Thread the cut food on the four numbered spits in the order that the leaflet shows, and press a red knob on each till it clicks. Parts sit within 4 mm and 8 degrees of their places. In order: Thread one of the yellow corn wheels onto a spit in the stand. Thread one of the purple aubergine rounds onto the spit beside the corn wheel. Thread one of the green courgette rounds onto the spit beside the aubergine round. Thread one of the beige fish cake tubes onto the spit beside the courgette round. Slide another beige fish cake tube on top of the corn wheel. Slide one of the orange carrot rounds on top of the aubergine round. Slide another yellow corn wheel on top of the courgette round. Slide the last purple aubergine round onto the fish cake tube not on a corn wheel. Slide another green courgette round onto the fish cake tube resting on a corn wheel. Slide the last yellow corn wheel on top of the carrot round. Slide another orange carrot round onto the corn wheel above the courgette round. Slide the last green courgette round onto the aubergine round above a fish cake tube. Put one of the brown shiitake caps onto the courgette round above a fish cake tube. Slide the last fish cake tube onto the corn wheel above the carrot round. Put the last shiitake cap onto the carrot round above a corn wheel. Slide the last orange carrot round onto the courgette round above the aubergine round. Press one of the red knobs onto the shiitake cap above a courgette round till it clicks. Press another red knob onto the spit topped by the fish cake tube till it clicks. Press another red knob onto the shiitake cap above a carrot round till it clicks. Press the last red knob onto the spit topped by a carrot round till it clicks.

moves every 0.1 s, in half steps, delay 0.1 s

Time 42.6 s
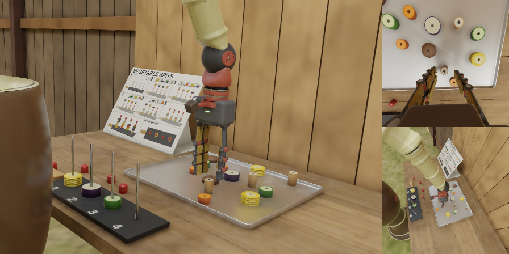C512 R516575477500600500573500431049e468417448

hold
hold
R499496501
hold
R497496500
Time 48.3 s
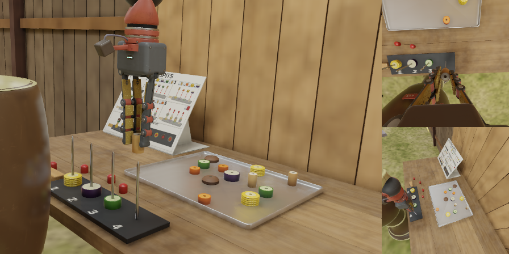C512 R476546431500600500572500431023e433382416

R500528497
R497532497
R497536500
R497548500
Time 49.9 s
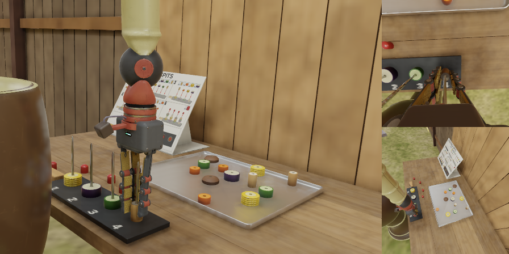C512 R477581431500600500572500431023e462409425

hold
hold
hold
hold
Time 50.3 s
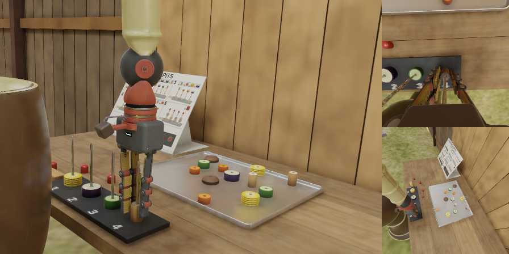C512 R477581431500600500573500432031e462409425

hold
R499494501
R499476501
R499454499
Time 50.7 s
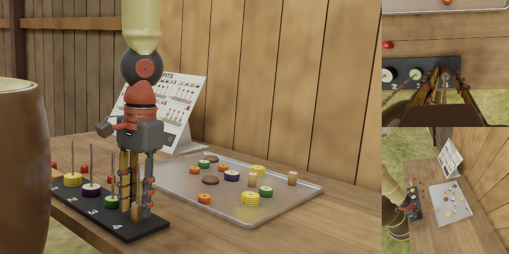C512 R477580431500600500573500432039e462408425

R497426497
R496406499
R499394501
R503394503
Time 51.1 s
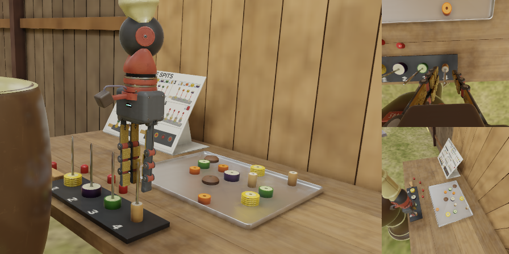C512 R476564430500600500573500432039e452396422

R517404517
R536424532
R558462552
R574500565
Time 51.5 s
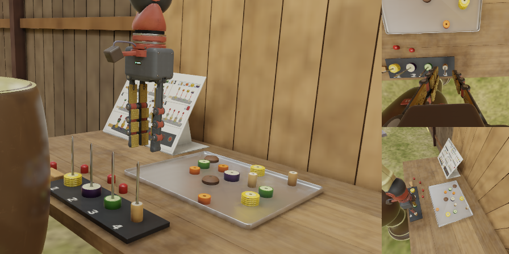C512 R483545437500600500573500432039e439383420

R579522570
R579526570
R574524568
R572524566
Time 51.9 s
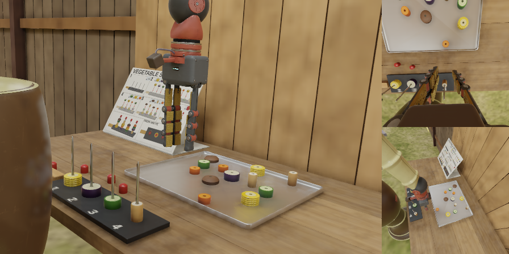C512 R500551452499600499573500432039e452392430

R574526568
R577528570
R577528570
R577526570
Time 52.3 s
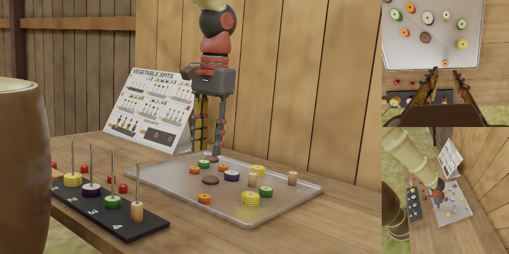C512 R515557465499600499573500432039e460400437

R574526568
R575526569
R575528569
R574528568
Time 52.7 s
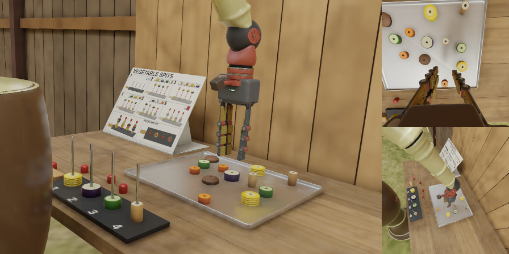C512 R533564482499600499573500432039e473416447

R568532562
R559536554
R536540535
R514536514
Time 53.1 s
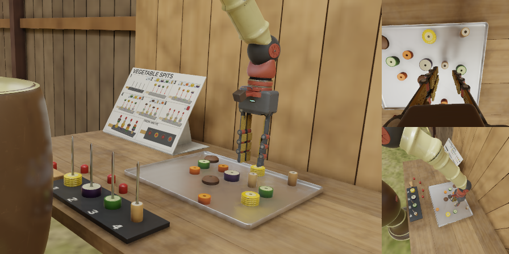C512 R545571493499600499573500431039e479428453

R501520501
hold
hold
hold
